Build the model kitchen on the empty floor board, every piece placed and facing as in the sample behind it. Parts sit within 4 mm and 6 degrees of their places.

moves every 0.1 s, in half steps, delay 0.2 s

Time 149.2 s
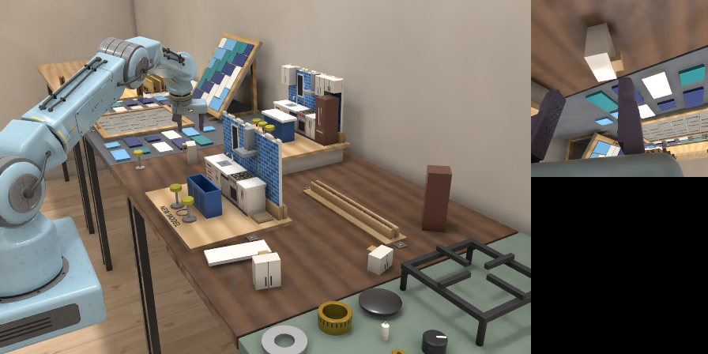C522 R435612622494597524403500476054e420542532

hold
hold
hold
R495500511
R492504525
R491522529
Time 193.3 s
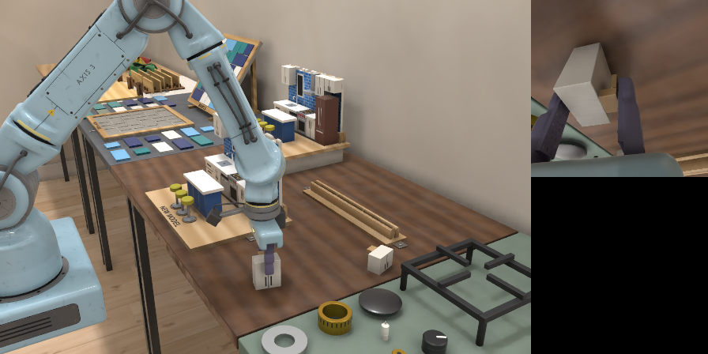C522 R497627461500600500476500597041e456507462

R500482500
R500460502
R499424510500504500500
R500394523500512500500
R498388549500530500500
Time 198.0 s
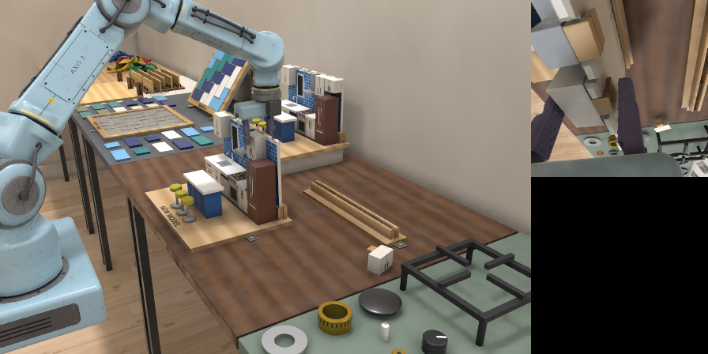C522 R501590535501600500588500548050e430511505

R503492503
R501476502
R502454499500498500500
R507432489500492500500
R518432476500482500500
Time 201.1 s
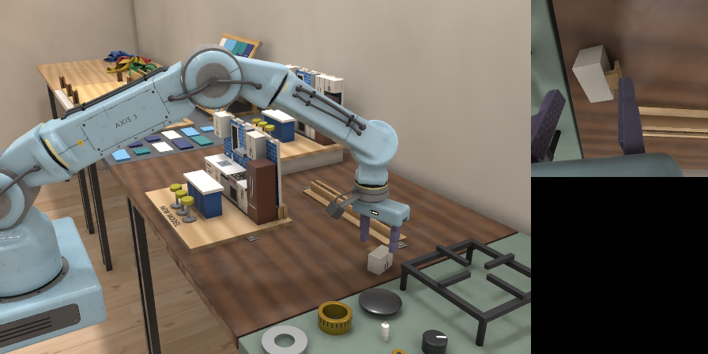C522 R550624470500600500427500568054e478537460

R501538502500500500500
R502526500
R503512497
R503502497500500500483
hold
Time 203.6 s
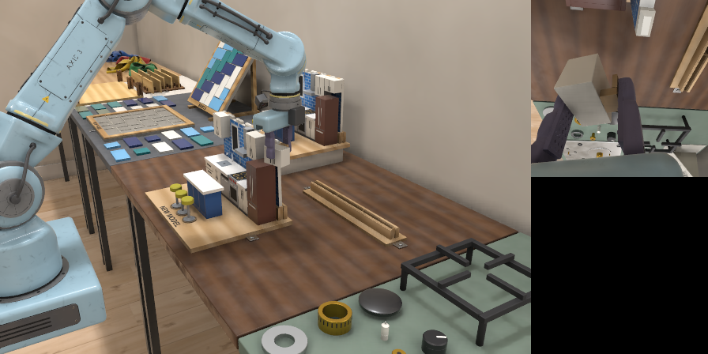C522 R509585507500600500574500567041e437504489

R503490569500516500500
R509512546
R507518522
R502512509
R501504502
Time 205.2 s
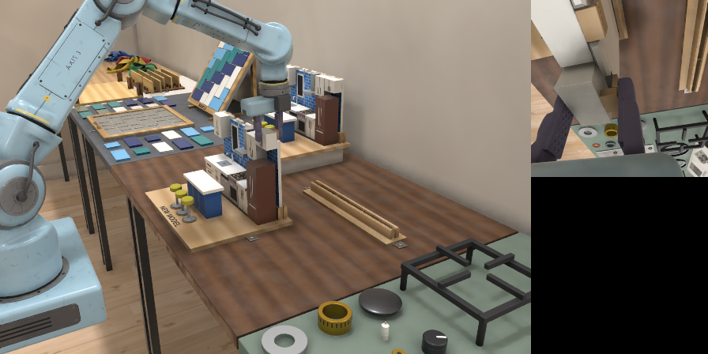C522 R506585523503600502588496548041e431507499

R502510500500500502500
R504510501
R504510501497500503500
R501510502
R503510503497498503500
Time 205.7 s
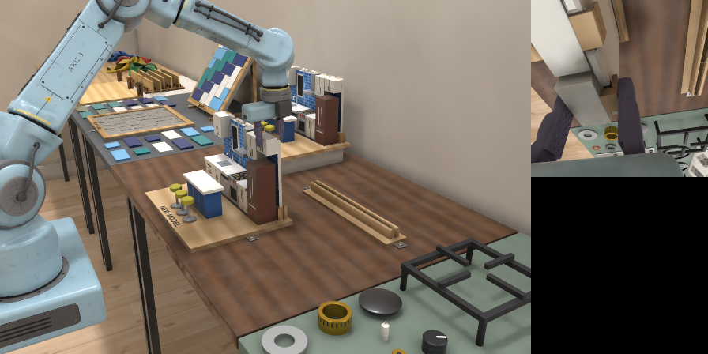C522 R507588523502600501588497548041e433508500

R507506504497498505500
R509504504499500506500
R507502504499502506500
hold
hold
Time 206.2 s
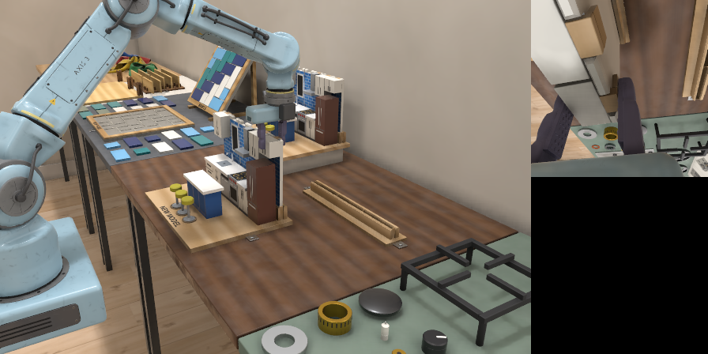C522 R508590524498600499587502549041e436511501

R500502500500500500510
R502502500500500500504
hold
R498498500500500498500
hold
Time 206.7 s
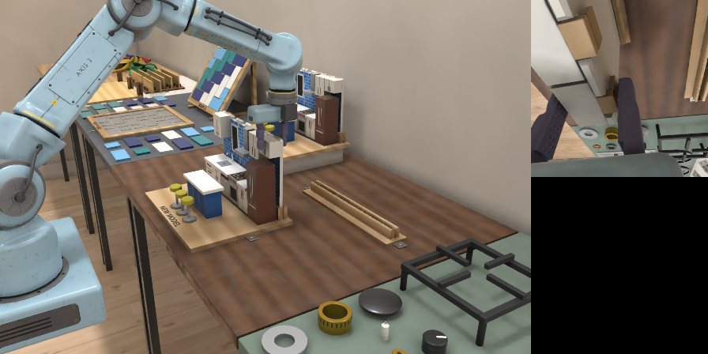C522 R509590524497600498588504548051e437513501

R496500499501500496500
hold
R496500499502500499500
R499500498503500497505
R500494498
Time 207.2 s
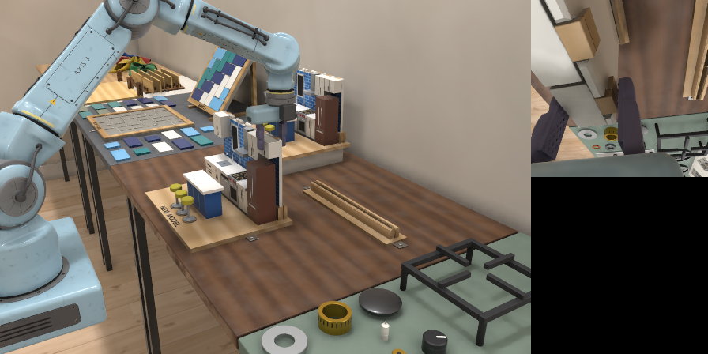C522 R508590524499600499588502548045e436511501

R500484500
R501474502
R502468500
R500464498
R502464492
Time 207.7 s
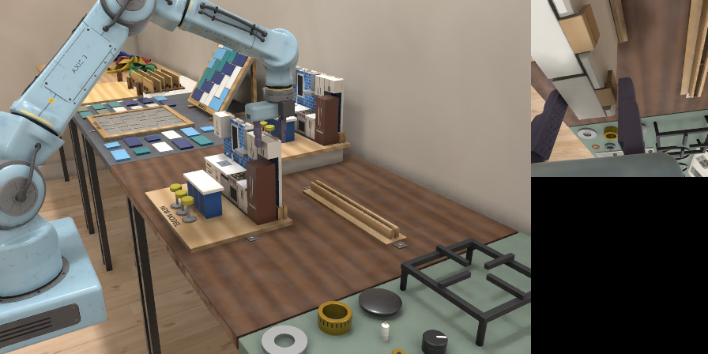C522 R508587524500600500588500548050e434510500

R503472472
R505484446500500502522
R507490415
R511490391498500501500
R512488379498500501500
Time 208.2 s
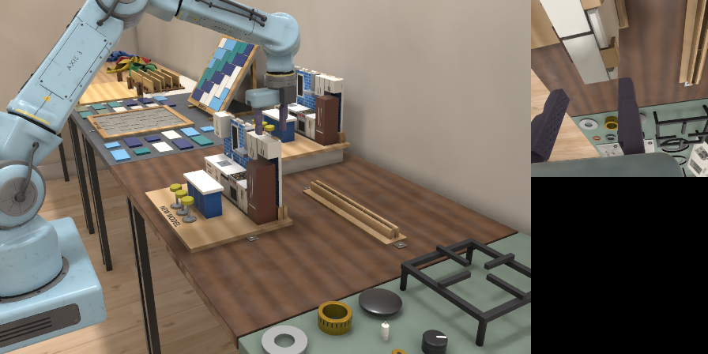C522 R509579518500600500588500548052e434506496

R513488375499500504500
R511488383
R511490391498500501500e510486461
R509492414e509492473
R505496448
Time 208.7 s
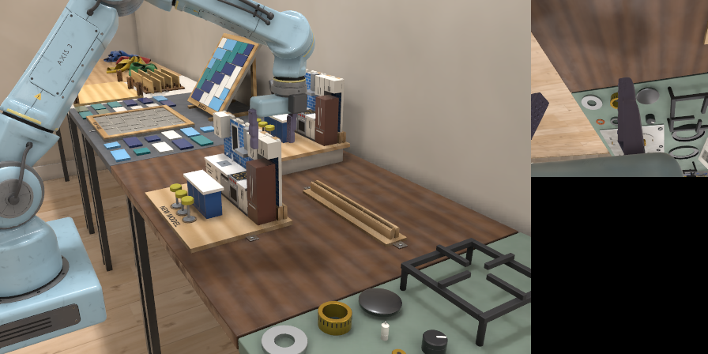C522 R511576487498600499588503548072e436499482

R502498474
R501498490
hold
hold
hold
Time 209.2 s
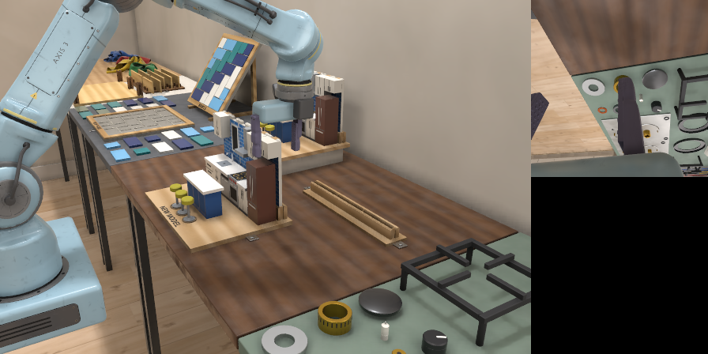C522 R513575473497600498587503548072e437497477

hold
hold
hold
hold
hold
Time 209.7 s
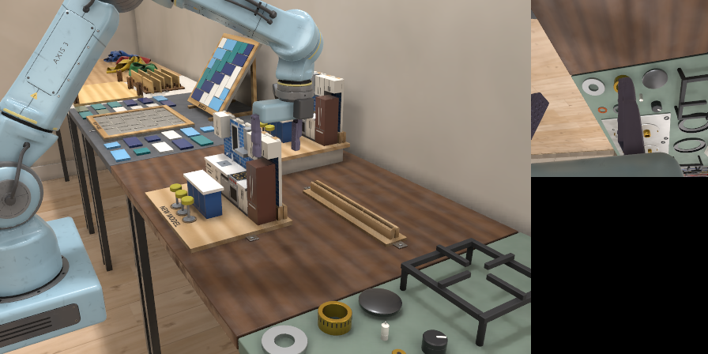C522 R513575473497600498588503548072e437497477

hold
hold
hold
hold
hold
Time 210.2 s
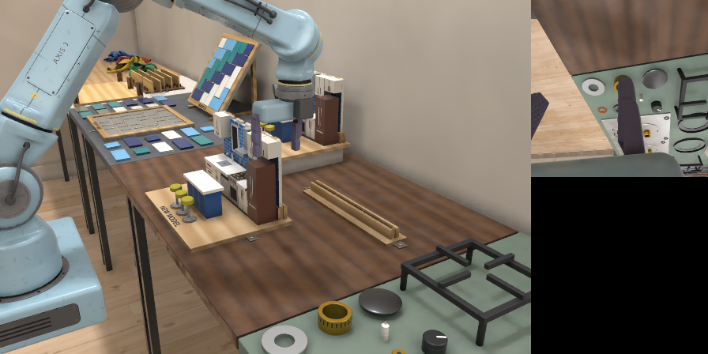C522 R513575473497600498588503548072e437497477

done
